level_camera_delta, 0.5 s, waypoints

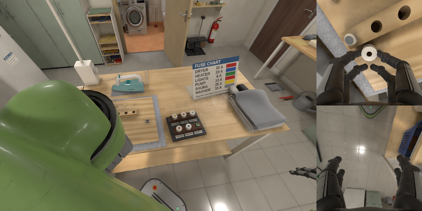R 593 571 24, 0 100 1, -29 -1 96, 126, tips 18 -74 147, 18 74 147, -18 74 147, -18 -74 147. L -483 733 396, 0 100 0, 95 0 -30, 30, tips 19 22 146, 18 -23 146, -18 -10 142, -18 10 142. Base. Head 37 53. Camera 776, 0 80 60, 100 0 0

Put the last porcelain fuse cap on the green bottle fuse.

R500500500r500500500 L523440501500517500486t500494499i500509498m500496502r500504502 B500500500 E500500
